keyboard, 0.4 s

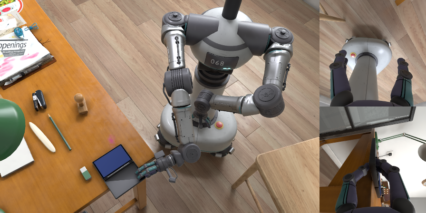R -35 857 269, -90 7 -44, -9 -100 3, 4, tips 0 -9 96, 8 6 97, -8 9 97. L 189 1034 548, 0 100 0, -98 0 17, 83, tips 0 50 96, 8 -49 97, -8 -49 97. Camera 1577, 3 86 52, 100 -3 0

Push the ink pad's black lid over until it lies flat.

R> r3 k1 l1 x4 thumb 0 4 -1 index 0 -3 -2 middle 0 -3 -1
